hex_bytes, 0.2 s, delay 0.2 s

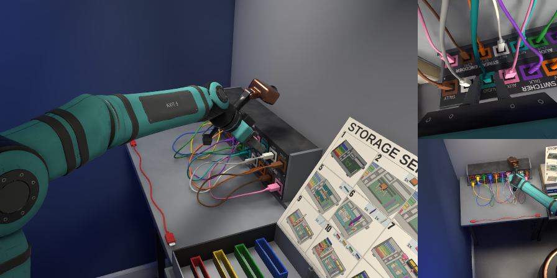R 153 508 888, 66 71 26, -36 0 93, 29. Camera 641, 1 48 88, 100 -2 0

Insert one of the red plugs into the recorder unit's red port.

7EA80C72E7F58027F5BD2
